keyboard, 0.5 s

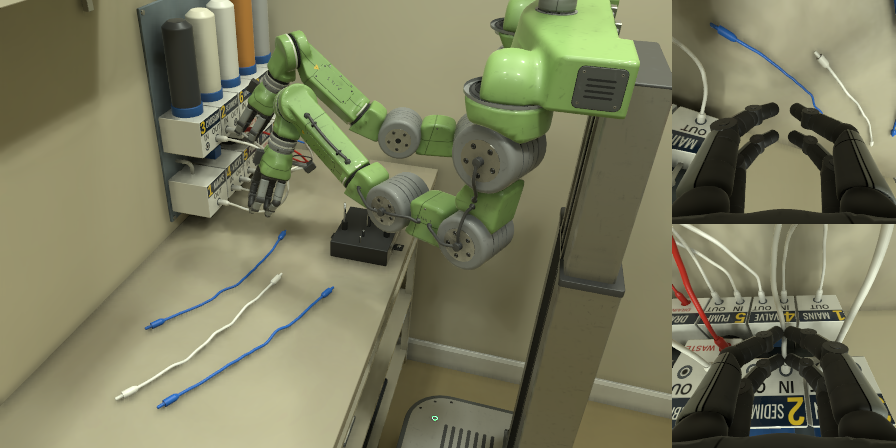R -214 629 1410, -48 87 14, -29 0 -96, 0, tips 19 -8 148, 18 8 148, -18 8 148, -18 -7 147. L -164 712 1193, -34 94 -8, 22 0 -98, 11, tips 18 14 147, 18 -14 146, -18 -13 147, -18 13 146. Base. Camera 1691, 0 54 84, 100 -1 0

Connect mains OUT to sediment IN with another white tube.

R> d2 r1 B 1 0 0.0
